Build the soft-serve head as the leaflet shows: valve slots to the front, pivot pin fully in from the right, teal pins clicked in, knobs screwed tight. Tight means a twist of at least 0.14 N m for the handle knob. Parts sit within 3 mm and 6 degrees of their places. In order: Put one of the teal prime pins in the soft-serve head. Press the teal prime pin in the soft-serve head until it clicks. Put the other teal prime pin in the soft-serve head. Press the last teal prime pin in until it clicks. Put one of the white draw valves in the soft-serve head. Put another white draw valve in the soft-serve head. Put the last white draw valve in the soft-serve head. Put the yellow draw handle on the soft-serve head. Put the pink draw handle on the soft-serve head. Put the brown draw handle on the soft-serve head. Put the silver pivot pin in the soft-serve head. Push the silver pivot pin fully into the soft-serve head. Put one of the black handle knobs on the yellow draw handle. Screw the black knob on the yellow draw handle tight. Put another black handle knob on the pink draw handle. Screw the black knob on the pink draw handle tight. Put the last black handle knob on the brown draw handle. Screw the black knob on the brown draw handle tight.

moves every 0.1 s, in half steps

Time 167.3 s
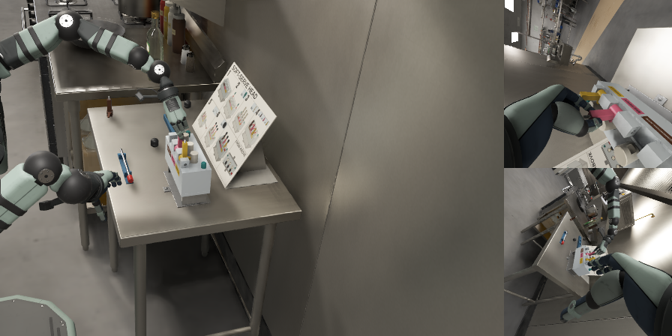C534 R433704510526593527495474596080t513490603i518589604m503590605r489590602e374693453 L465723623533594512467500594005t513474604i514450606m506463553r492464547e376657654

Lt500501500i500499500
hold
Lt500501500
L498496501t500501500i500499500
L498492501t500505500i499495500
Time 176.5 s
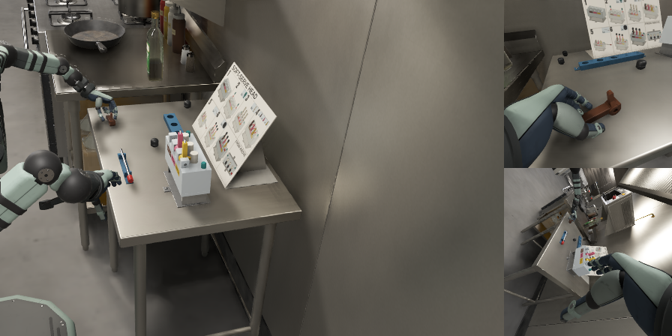C534 R433704510526593526495474596080t513490603i518589604m503590605r489590602e374693453 L387772723531575441411500454020t512483605i513438605m505464562r492466556e306705696

hold
hold
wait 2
Lt500494500i499504500
Lt500493500i499505500
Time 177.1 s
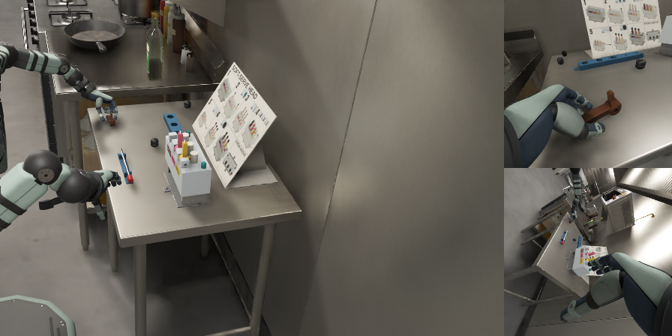C534 R433704510526593526495474596080t513490603i518589604m503590605r489590602e374693453 L387772723530574441411500455019t512483605i513438606m505464562r492466556e307705696

Lt500493500i500506500
Lt500494500i500506500
Lt500495500i500506500
Lt500495500i500506500
